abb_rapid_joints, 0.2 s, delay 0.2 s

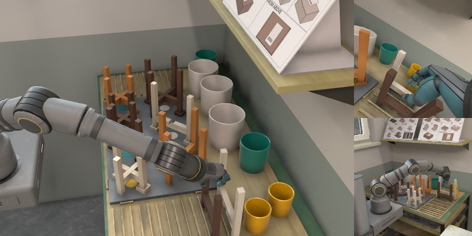R joints 39 58 20 58 26 39 -42, 648 -192 165, 8 30 -95, 100 -3 7, 25, tips 13 21 105, 20 58 106, 6 58 105. Torso joints 588. Base. Camera 413 -906 929, 16 79 -59, 98 -20 -1
MoveAbsJ [39.0,57.8,20.0,57.6,26.0,39.0,-41.7], vmax, fine, tool0;
g_MoveTo 25.1;
Set_thumb [12.6,20.6,104.7];
Set_index [20.4,58.3,105.8];
Set_middle [5.5,58.2,105.5];
Set_torso [588.5];
Set_base [0.0,0.0,0.0];

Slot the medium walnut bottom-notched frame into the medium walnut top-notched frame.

MoveAbsJ [40.1,68.5,22.5,56.0,26.9,32.1,-49.2], vmax, fine, tool0;
Set_thumb [12.5,20.7,104.7];
Set_index [20.4,59.0,105.7];
Set_middle [5.6,58.1,105.5];
Set_base [0.0,0.1,0.0];
